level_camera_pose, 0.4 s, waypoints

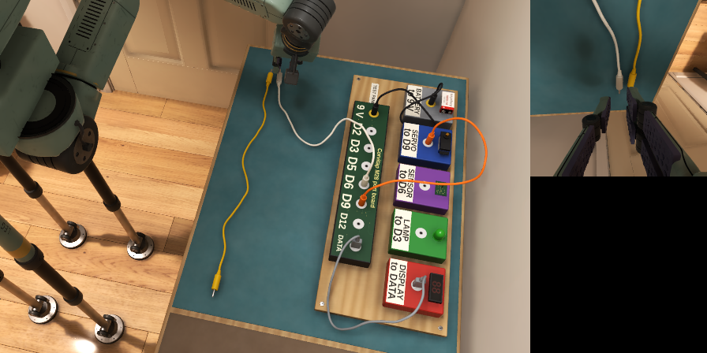R 36 856 749, -13 91 39, -98 -17 8, 21. Base. Camera 1786, -1 88 48, 100 1 0
R509714437487591539402483508021 B500500500

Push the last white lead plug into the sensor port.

R507727438488591539402483509021
